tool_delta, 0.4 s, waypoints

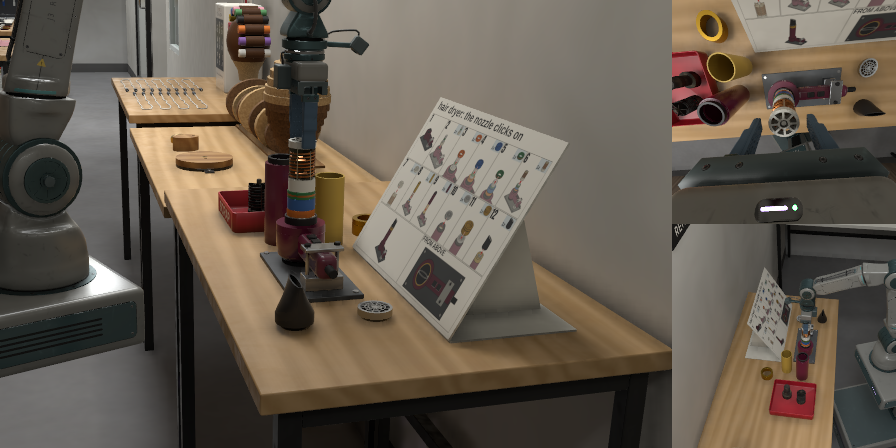R -45 257 1404, 0 100 0, 29 0 -96, 64. Base. Camera 471, 1 27 96, 100 -3 0

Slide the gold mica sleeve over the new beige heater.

R521474467500500500506 B500500500
